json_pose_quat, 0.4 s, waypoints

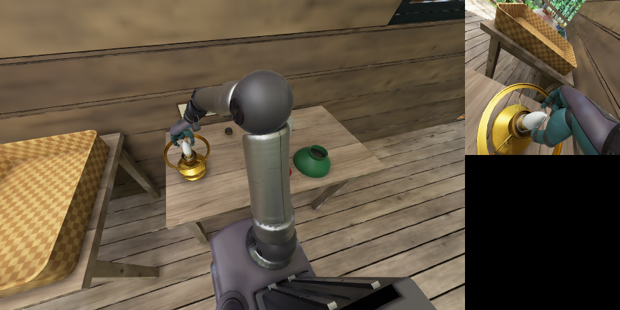R 522 202 212, 0 0 -100, 19 98 0, 31, tips 15 14 125, 15 75 125, 6 44 66, -10 41 59, -22 40 53. Base. Head -17 52. Camera 14 132 729, 59 -18 -79, -29 -96 0
{"arm": {"position": [0.522, 0.202, 0.212], "rotation": [0.001, -0.095, -0.996, 0.001], "gripper": 0.031, "thumb": [0.015, 0.014, 0.125], "index": [0.015, 0.075, 0.125], "middle": [0.006, 0.044, 0.066], "ring": [-0.010, 0.041, 0.059], "little": [-0.022, 0.040, 0.053]}, "base": [0.000, 0.000, 0.000], "head": [-0.296, 0.906]}

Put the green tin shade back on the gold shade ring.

{"arm": {"position": [0.521, 0.196, 0.258], "gripper": 0.044, "thumb": [0.015, 0.006, 0.125], "index": [0.015, 0.087, 0.125], "middle": [0.006, 0.044, 0.073], "ring": [-0.010, 0.040, 0.063], "little": [-0.022, 0.040, 0.057]}, "head": [-0.295, 0.905]}
